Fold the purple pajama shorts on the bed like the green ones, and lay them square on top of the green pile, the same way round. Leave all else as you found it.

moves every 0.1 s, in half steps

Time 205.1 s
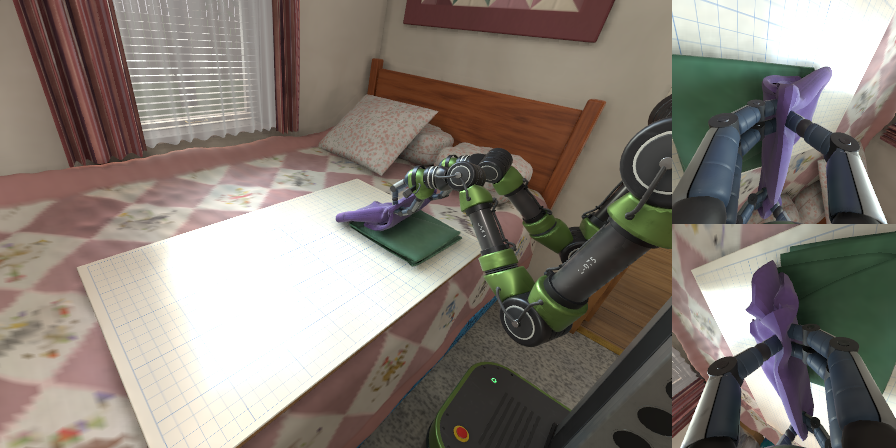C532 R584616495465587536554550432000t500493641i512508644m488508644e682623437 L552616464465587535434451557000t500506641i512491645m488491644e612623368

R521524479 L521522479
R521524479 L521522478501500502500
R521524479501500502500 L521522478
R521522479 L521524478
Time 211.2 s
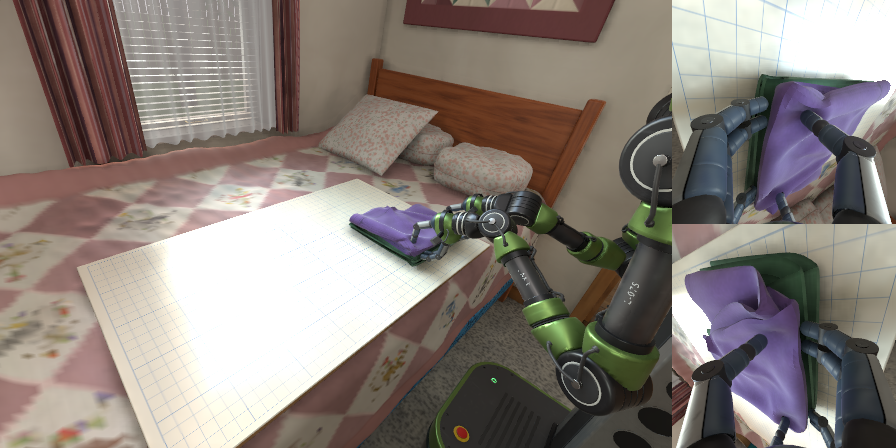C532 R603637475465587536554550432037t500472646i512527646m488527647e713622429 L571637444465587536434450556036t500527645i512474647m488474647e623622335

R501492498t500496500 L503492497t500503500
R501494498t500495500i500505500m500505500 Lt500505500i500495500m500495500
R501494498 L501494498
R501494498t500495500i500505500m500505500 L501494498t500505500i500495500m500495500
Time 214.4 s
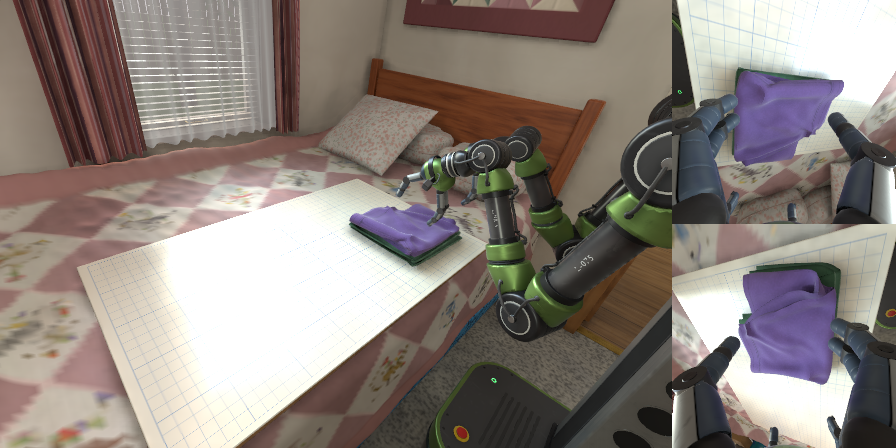C532 R599605484477594524560533427103t500440646i512559647m488559647e677622438 L561605447477595523427468560103t500561646i512441647m488441647e610622371

R492526509493496491500t500489500i500511500m500511500 L493526510492502494500t500511500i500489500m500489500
R490532509491494490500t500496500i500504500m500504500 L491532513491504492500t500505500i500495500m500495500
R491538511490492488500t500493500i500507500m500507500 L490536515491504490500t500507499i500493499m500493499
R489540512490492488500t500496500i500504500m500504500 L490540515489504491500t500504500i500496500
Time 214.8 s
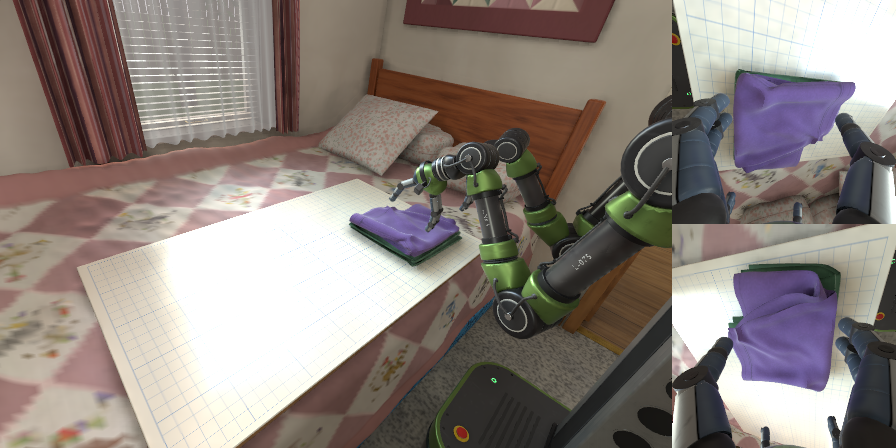C532 R597611486482597518565525428119t500431646i512568647m488568647e676622440 L559611450483597518427475563119t500569645i512432647m488432647e609622372

R489542512490494488500i500504500m500504500 L490540515489504491500m500496500
R489540512490494488500t500497500i500503500m500503500 L490542515489504491500t500503500i500497500m500497500
R489540512488492489500 L490540515489504491500
R489540513488492489500t500498500i500502500m500502500 L490542515488506489500t500502500i500498500m500498500
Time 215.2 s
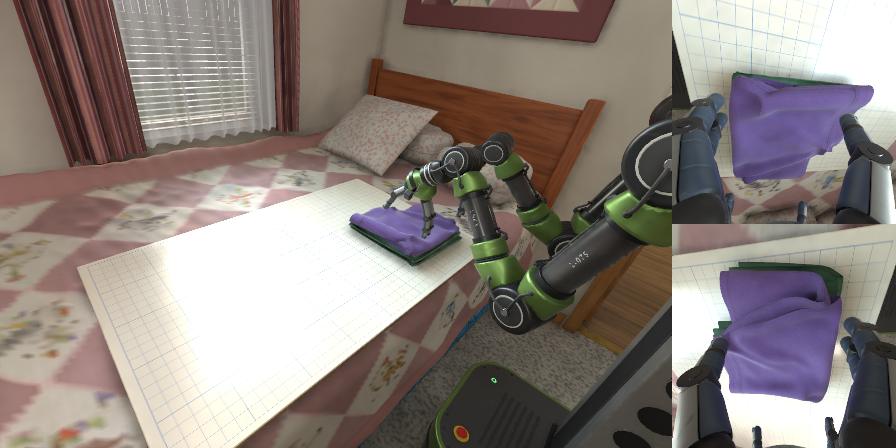C532 R595619488489599511569515430126t500427646i512572647m488572647e674621442 L557619453489599511427484567126t500573645i512428647m488429647e607621374

R489542513488492489500 L490540515488506489500
R489542512490494488500t500499500i500501500m500501500 L488540516489504491500t500501500i500499500m500498500
R489540512490494488500t500499500m500501500 L488540516489504491500
R489538512491494490500t500499500i500501500m500501500 L490538515489504491500t500501500i500499500
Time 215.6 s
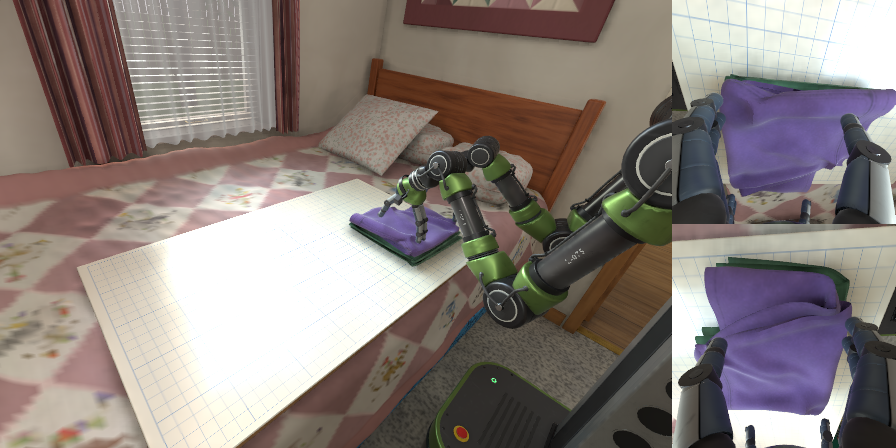C532 R593626490496600505573506432126t500426646i512573646m488573647e672620444 L555626455495600505428493569126t500574645i512427647m488426647e605620377

R490532509491494492500 L493532512491504492500
R493524506494494493500 L494524508492502494500
R497512503
hold
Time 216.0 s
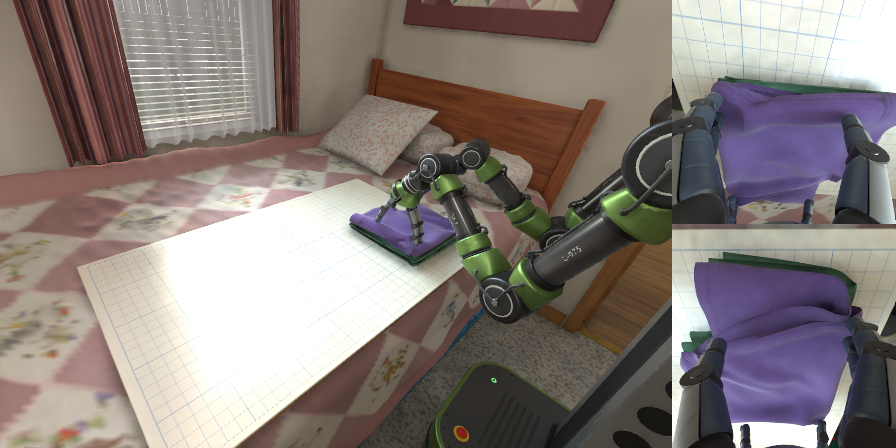C532 R591631492500600500575500434126t500425646i512574646m488574647e670620445 L554631457500600500429500571126t500575645i512426647m488426647e603619380

R500500500500500500500
L502498499
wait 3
L500500500
hold
hold
L502498499
hold
hold
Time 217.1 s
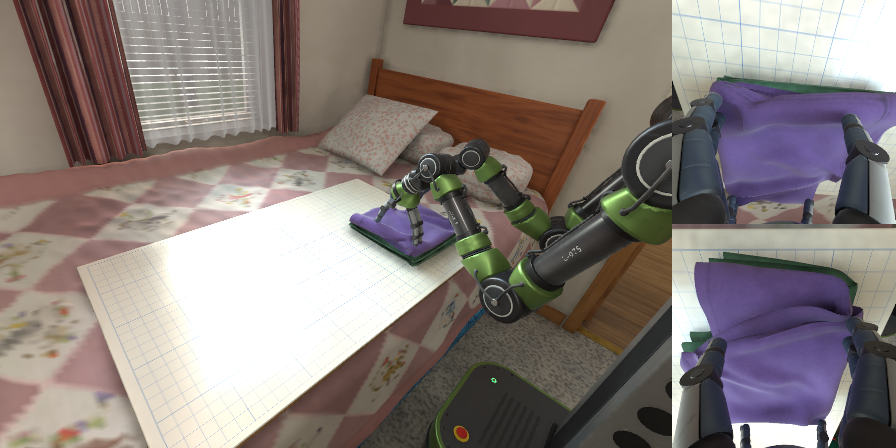C532 R591631492500600500575500434126t500425646i512574646m488574647e670620445 L554631457500600500429500571126t500575645i512426647m488426647e603619380

R501500498 L502500499
R501504498 L502504499
R502508499 L502508499
R502510499 L501510498500502500500
R502510499 L501510498
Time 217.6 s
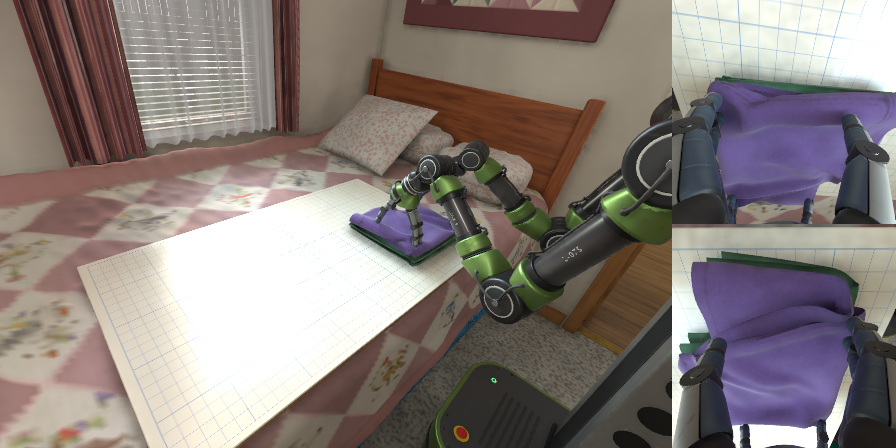C532 R591632492500600500575500434126t500425646i512574646m488574647e670620445 L554632457500600500429500571126t500575645i512426647m488426647e604619379

R501510498 L501510498
R501510498 L499510498
R501510498 L499510498
R502508499 L501510498
